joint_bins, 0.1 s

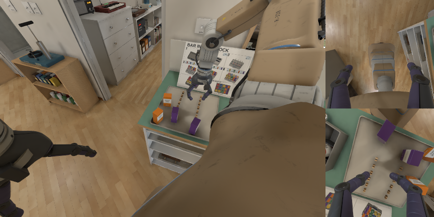R joints -17 122 -21 109 -43 18 76, 246 -556 145, -3 2 -100, 78 63 -1, 46, tips 0 -32 146, 0 31 147. L joints 123 -3 -87 102 -84 32 -73, 283 24 310, 0 0 -100, 0 -100 0, 126, tips 0 75 146, 0 -74 147. Torso joints 502. Base. Head -50 48. Camera 71 -64 610, 43 -51 -75, -77 -64 0

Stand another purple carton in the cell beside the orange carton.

110 134 152 134 127 122 155 96 128 128 128 128 128 128 128 128 128 128 128 128 128 255 128 128 128 128 128 128 129 128 128 128 128 128
